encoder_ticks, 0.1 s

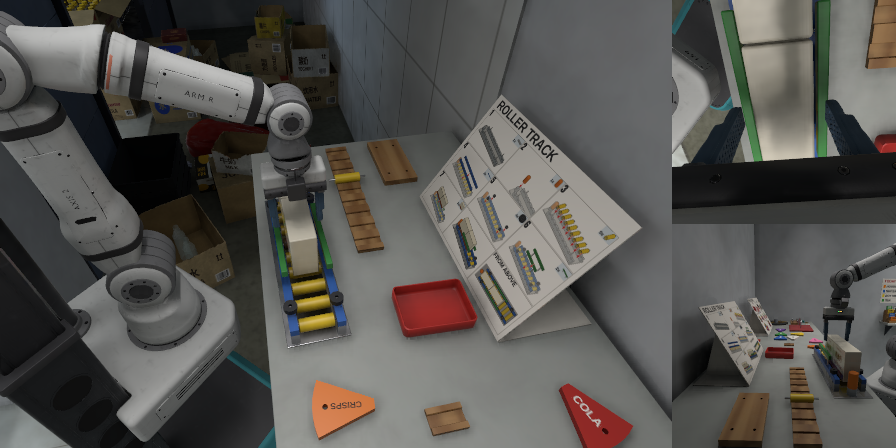R joints 40 -12 128 0 64 94, 292 -192 140, 1 0 -100, 73 -69 1, 74. Torso joints 360. Base. Camera -152 -588 683, 60 41 -69, 56 -83 -1
2500,1906,3505,2050,2777,3113,74,360,0,0,2048

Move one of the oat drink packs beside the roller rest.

2501,1923,3536,2050,2728,3112,74,360,0,0,2048
